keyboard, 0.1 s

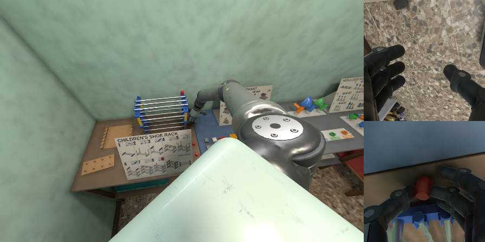R 70 811 648, -29 96 -1, 1 0 -100, 15, tips 0 -19 146, 23 26 146, 0 14 142, -23 24 146. L -76 1091 -469, 2 91 -41, 25 39 88, 50, tips 0 34 145, 23 -33 147, 0 -33 147, -23 -33 147. Base. Head -41 52. Camera 1616, 0 78 62, 100 0 0

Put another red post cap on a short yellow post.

R> x15
